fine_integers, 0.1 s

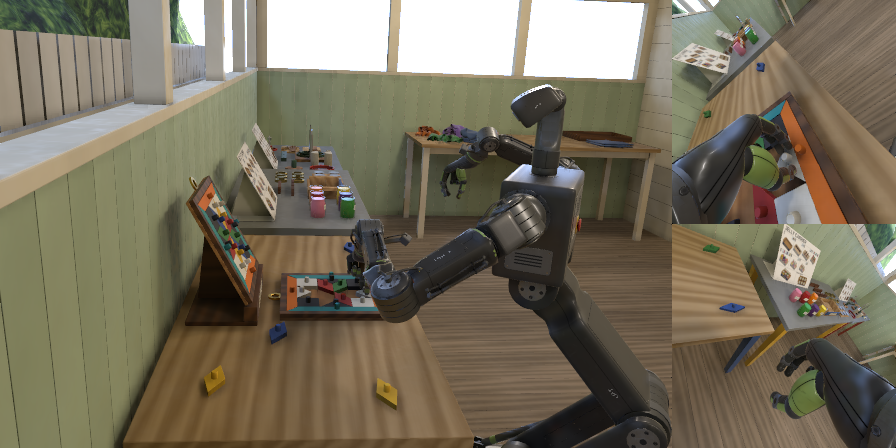R 348 -408 225, 1 1 -100, 93 -36 0, 31, tips 15 24 124, 24 70 125, 6 70 125, -10 40 66, -22 39 59. L 447 80 35, -1 -1 -100, -52 85 0, 22, tips 15 -29 125, 24 -65 125, 6 -66 126, -10 -41 62, -22 -40 56. Base. Camera -149 1552 666, 41 -87 -27, -90 -44 3
34825,-40844,22518,-25861,-17797,-140,3116,1471,2369,12401,2377,6962,12520,599,7008,12503,-1014,4012,6610,-2166,3897,5922,44713,7989,3536,8477,-30157,95,2193,1458,-2867,12458,2404,-6471,12531,594,-6648,12554,-1007,-4085,6160,-2165,-3962,5590,0,0,0

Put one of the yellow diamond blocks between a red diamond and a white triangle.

34844,-40851,22508,-25869,-17802,-128,3134,1483,2348,12403,2375,6966,12518,679,7007,12500,-1019,4006,6611,-2138,3901,5931,44758,8027,3551,8486,-30161,95,2110,1471,-2791,12421,2433,-6504,12535,594,-6472,12553,-1008,-4101,6448,-2163,-3958,5853,7,-2,-1
